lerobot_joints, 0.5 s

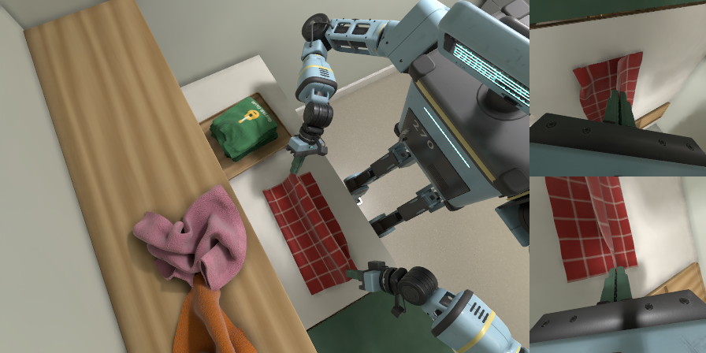R joints 54 59 -61 133 -144 58 -26, 418 -176 104, 49 38 -79, 85 0 53, 2. L joints 102 64 -112 131 -138 43 158, 416 197 103, 41 -37 -83, 84 -20 51, 2. Torso joints 452. Base. Camera 670 116 1044, -15 -31 -94, -91 42 0
{"right_j1.pos": 54.3, "right_j2.pos": 59.2, "right_j3.pos": -60.5, "right_j4.pos": 132.6, "right_j5.pos": -143.5, "right_j6.pos": 58.3, "right_j7.pos": -25.7, "right_grip.pos": 2, "left_j1.pos": 101.5, "left_j2.pos": 63.9, "left_j3.pos": -111.6, "left_j4.pos": 131.1, "left_j5.pos": -138.1, "left_j6.pos": 43.3, "left_j7.pos": 157.9, "left_grip.pos": 2, "t1.pos": 452.0, "forward.pos": 0.0, "left.pos": 0.0, "turn_left.pos": 0.0}

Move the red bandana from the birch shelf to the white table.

{"right_j1.pos": 44.1, "right_j2.pos": 60.5, "right_j3.pos": -62.1, "right_j4.pos": 134.7, "right_j5.pos": -161.7, "right_j6.pos": 52.6, "right_j7.pos": -20.1, "right_grip.pos": 0, "left_j1.pos": 82.5, "left_j2.pos": 66.3, "left_j3.pos": -102.4, "left_j4.pos": 134.1, "left_j5.pos": -159.3, "left_j6.pos": 45.3, "left_j7.pos": 164.2, "left_grip.pos": 0, "t1.pos": 452.2, "forward.pos": 0.0, "left.pos": 0.1, "turn_left.pos": 0.0}
